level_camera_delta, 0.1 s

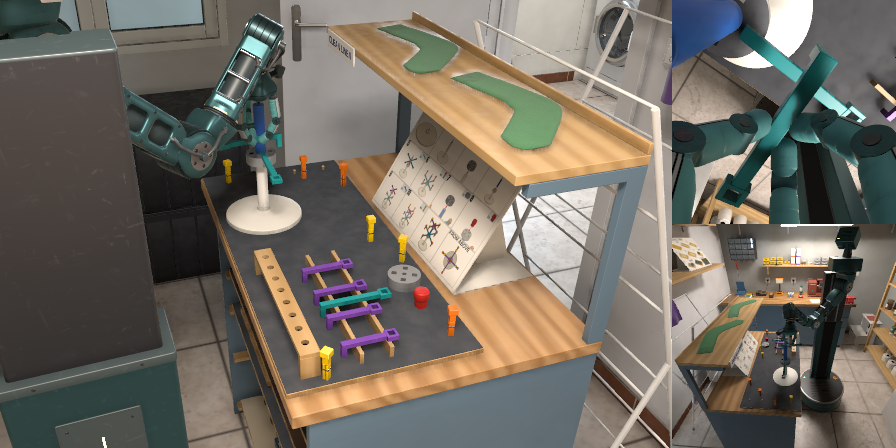R -166 583 1352, 0 100 -1, 46 -1 -89, 12, tips 0 -18 153, 11 6 152, -10 6 152. Base. Camera 834, 0 51 86, 100 -1 0

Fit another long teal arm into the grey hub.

R454501524500508500488t500508496i498497499m503494498 B500500500
